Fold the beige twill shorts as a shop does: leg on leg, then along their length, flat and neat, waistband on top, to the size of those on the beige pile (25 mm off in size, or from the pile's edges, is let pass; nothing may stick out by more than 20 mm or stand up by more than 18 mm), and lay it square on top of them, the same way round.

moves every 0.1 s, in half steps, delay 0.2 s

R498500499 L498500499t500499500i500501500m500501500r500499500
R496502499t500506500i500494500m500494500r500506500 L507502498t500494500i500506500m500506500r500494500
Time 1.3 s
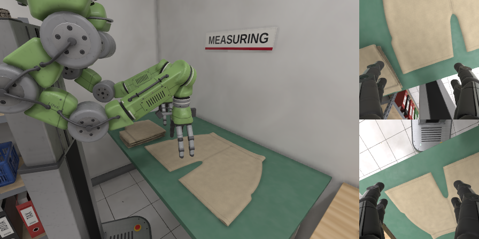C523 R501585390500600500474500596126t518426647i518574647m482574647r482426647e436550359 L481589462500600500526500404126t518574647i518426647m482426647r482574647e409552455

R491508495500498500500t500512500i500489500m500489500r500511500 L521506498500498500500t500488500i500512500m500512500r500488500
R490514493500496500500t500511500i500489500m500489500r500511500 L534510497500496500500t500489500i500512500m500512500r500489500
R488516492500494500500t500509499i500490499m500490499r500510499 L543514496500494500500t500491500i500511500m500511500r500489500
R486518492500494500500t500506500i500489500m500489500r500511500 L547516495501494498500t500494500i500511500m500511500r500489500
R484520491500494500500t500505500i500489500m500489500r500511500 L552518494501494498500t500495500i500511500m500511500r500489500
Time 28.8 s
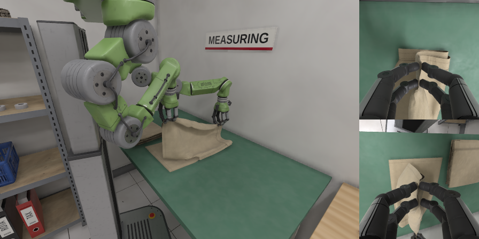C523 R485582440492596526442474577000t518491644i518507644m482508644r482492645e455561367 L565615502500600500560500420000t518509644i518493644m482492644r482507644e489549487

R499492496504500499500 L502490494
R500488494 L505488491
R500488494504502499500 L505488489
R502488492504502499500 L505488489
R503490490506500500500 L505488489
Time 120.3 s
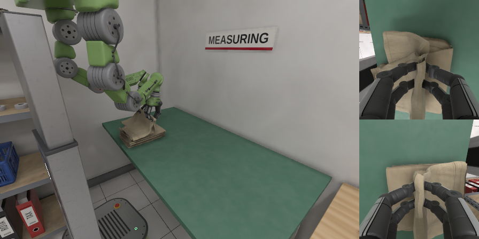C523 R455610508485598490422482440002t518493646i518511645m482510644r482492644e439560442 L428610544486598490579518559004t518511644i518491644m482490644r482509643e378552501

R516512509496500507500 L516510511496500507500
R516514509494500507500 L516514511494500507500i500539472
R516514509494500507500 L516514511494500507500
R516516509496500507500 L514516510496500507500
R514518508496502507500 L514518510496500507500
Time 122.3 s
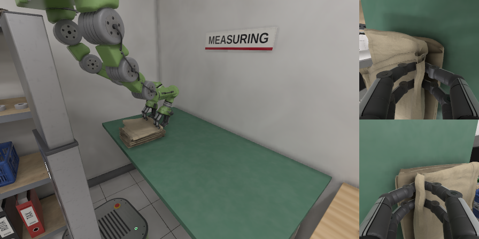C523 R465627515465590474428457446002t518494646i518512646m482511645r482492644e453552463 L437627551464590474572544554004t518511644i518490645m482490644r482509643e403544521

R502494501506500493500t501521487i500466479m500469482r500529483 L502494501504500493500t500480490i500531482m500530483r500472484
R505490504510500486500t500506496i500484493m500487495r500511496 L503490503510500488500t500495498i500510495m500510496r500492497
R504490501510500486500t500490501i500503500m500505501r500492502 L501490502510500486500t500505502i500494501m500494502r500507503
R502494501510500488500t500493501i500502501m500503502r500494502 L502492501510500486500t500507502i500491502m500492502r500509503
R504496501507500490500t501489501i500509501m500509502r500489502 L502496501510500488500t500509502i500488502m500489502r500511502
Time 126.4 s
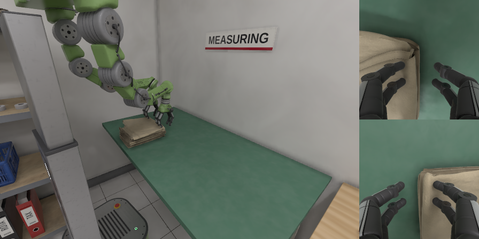C523 R474625520493600495421491440053t519465647i518535647m482535647r482465647e447559453 L445625558493600495580509560054t518535647i518465647m482465647r482534647e391553512

R505514504 L504514501
R503512503 L504514499
R502512501m500500499 L502512499
R500508500i500499499 L500506500
hold
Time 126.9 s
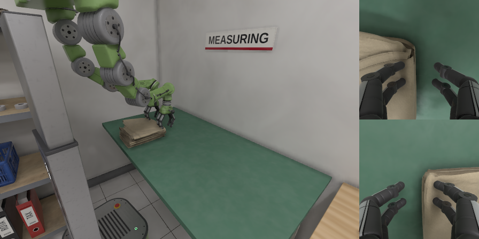C523 R475628521492600494421491440054t519465647i518536647m482535647r482465647e448558455 L447628559492600495580509559054t518535647i518465647m482465647r482534647e393553514

L499500498
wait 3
Li500500499m500499499
Ri500499501
Rm500499501
hold
Lm500500501
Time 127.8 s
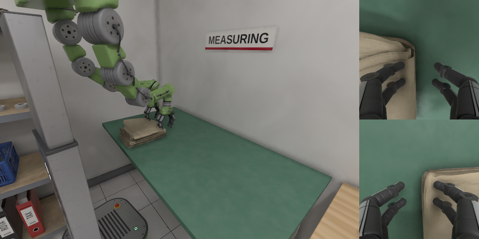C523 R475629521493600494420491440054t519465647i518535647m482535647r482465647e448558455 L447629559492600495580509560054t518535647i518465646m482465646r482534647e393553514

hold
Li500500501
hold
L501500498
hold
Ri500500499m500499499
hold
hold
Li500501500
hold
Rm500501500 Lm500500499
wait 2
Ri500500501
Rm500500501 Lm500500501
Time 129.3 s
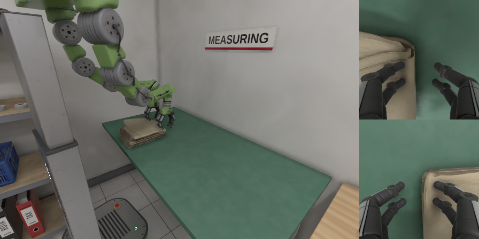C523 R475629521493600494420491440054t519465647i518536647m482535647r482465647e448558455 L447629559492600495580509560054t518535647i518465647m482465647r482534647e393553514

hold
Ri500499500
R499494498t500495500i500504500m500505500r500495500 L500494500t500505500i500495500m500495500r500506500
R499488498502500499500t500489500i500511500m500512500r500489500 L498488499501500498500t500511500i500487500m500489500r500511500
R501484498t500484499i500517499m500518499r500484499 L499484498t500515500i500480499m500485500r500516500
R499480498501500498500t500487499r500486499 L497480497t500513500i500485500m500486500r500514500
R499476496t500492500i500508500m500508500 L499476498501500498500i500493499r500509499
R499476496501500498500i500503500 L497478497i500499500
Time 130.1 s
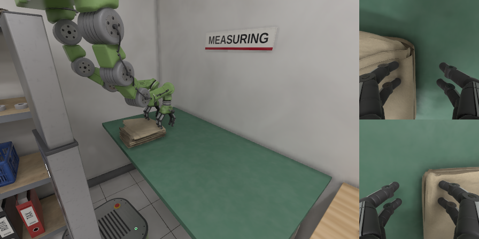C523 R475626521493600495420492440084t519450646i518550647m482551647r482451647e447558454 L447626559493600495580508560086t518550647i518448647m482451647r482549647e392553513

R499476498 L496478499502498499500
R497478495m500499500 L496478499
R498480493502500499500t500496500i500504500m500503500r500496500 L496478499t500504499i500496500m500496499r500504500
R498484491t500491500i500510500m500509500r500490500 L494480498501500498500t500510500i500491500m500490500r500510500
R498486487501500498500t500486500i500514500m500514500r500485500 L490482497t500515500i500486500m500486500r500514500
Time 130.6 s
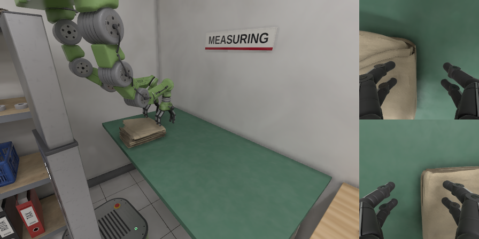C523 R475620521495600497420494440092t519446647i518554647m482554647r482447646e446559452 L447620559495600496579507560092t518554647i518446647m482446647r482554646e391553512

R499484483501500498500t500484500i500517500m500517500r500483500 L485482496t500516500i500483500m500483500r500517500
R496484476501500498500r500488500 L480480498502500499500t500509500
R496486470501500498500t500493500 L475482499t500505500
R494486463501500498500t500498500 L470484498501500498500
R495486459 L466484496
